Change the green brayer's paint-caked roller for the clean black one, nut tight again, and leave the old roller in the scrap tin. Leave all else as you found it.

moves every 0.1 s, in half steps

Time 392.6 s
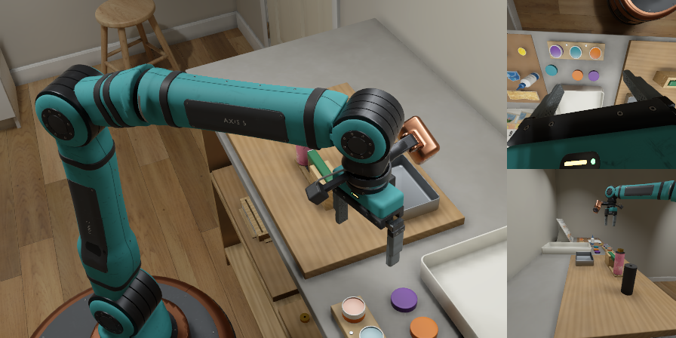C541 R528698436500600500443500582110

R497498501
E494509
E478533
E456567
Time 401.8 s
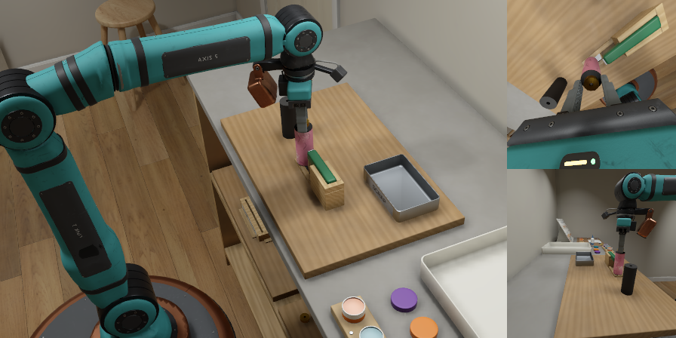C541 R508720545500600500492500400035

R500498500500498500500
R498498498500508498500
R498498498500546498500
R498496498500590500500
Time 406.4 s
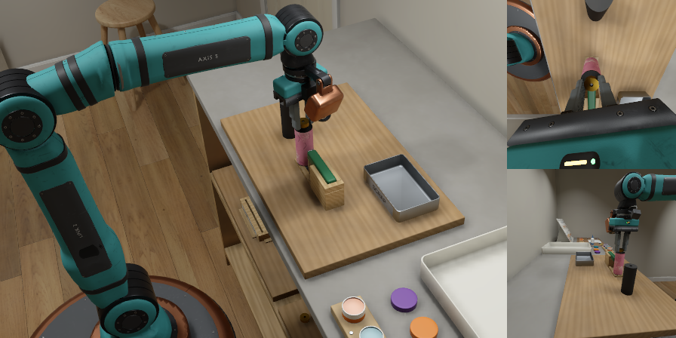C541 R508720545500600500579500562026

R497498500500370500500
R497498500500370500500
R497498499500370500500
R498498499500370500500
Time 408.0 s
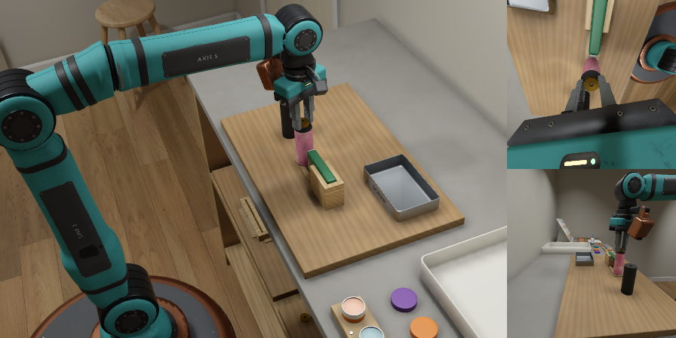C541 R508720545500600500430500429026

R497498500500374500500
R498498501500402500500
R498498501500434500510
R498498500500468500509
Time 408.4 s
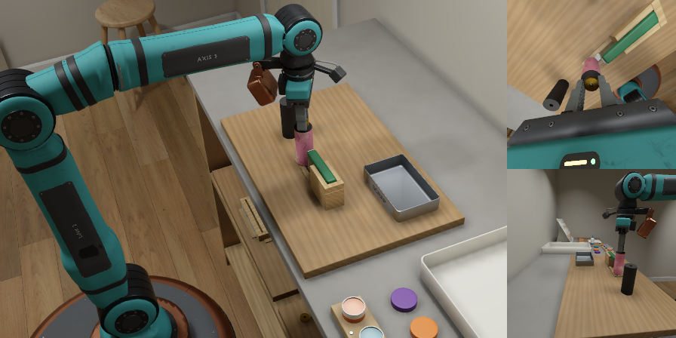C541 R508720545500600500487500401029

hold
R498498498500498500500
R498498498500508500500
R498498498500546500500
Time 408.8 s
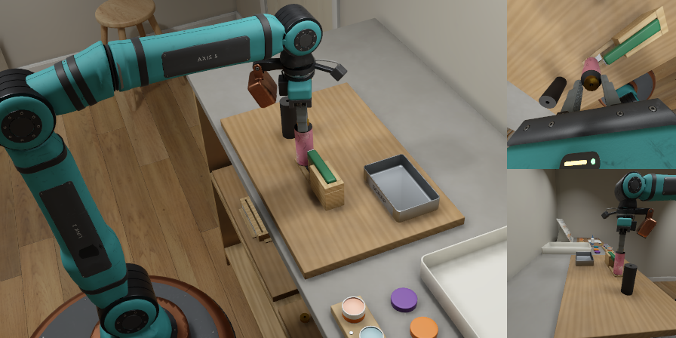C541 R508720545500600500492500400035

R498498500500590500500
R498498500500622500500
R498498501500632500500
R499498498502634499500
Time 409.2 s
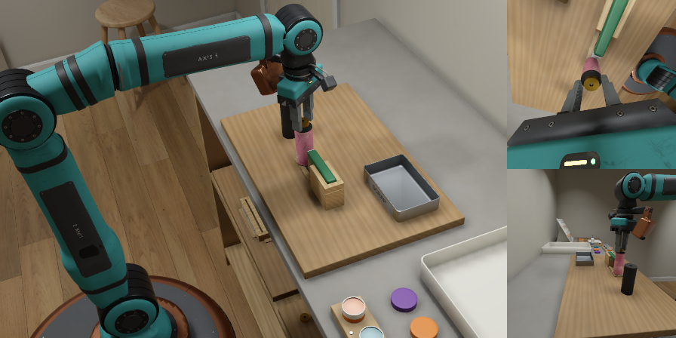C541 R508720545500600499433500426035

R499498499501634499500
R498498499501632498500
R498498499500632500500
R498498500500632500500
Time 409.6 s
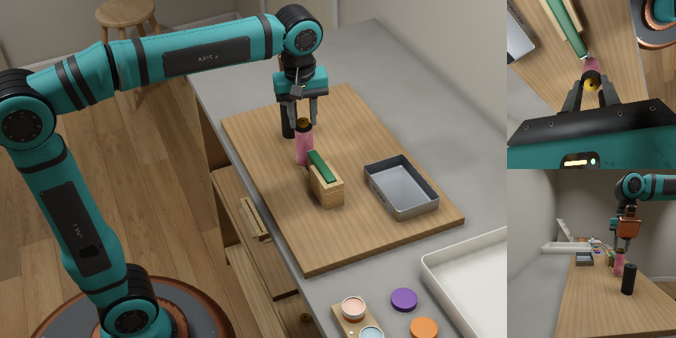C541 R508720545500600500400500500035

R498498500500634500500
R498496500500634498500
R497496499499634498500
R497498500502632499500
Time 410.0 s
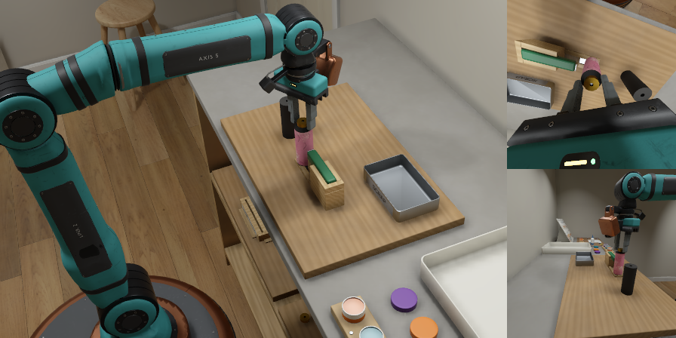C541 R508719545500600499433500574035

R497498500501632499500
R498498499500632500500
R498498499500634500500
R498498500500634500500
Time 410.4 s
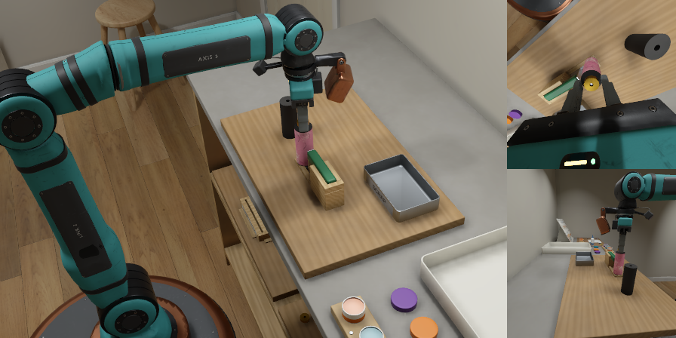C541 R508720545500600500510500599035

R498498500500632500500
R497498499500632500500
R497498499500632500500
R497498500500634500500
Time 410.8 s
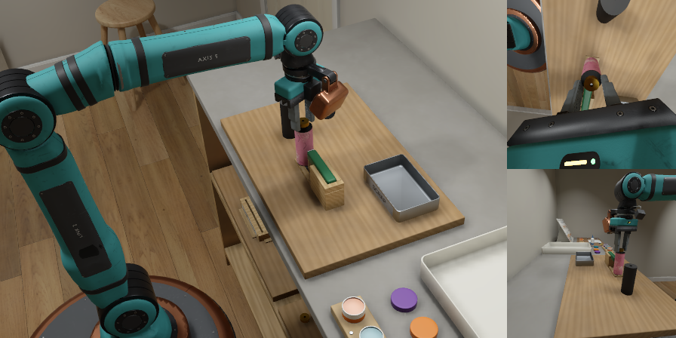C541 R508720545500600500581500559035

R498498499500634500500
R498498499500632500500
R498498500500632500500
R498498500500632500500
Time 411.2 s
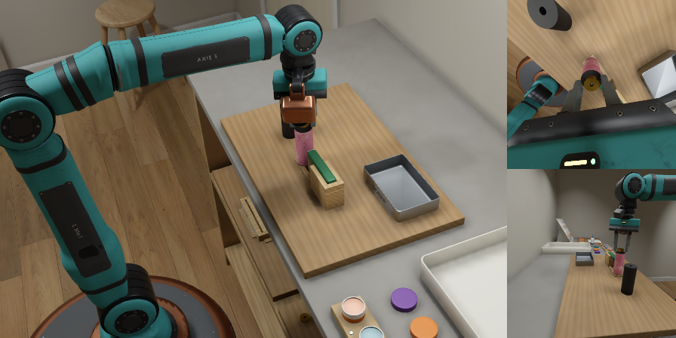C541 R508720545501600500598500480035

R498498500500626500500
R500498500500588500500
hold
R499498499
